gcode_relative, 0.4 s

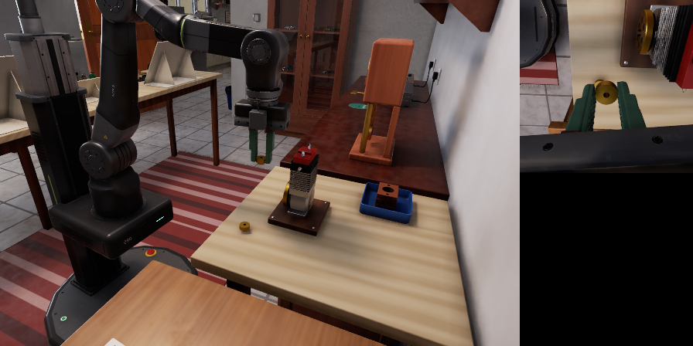R 557 36 163, 0 0 -100, 97 23 0, 23. Base. Camera 871 -540 448, -43 78 -45, 87 49 2

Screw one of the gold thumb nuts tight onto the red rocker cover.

G91 G1 X60.2 Y23.8 Z49.1 A-0.1 B0.1 C30.3 S16.6
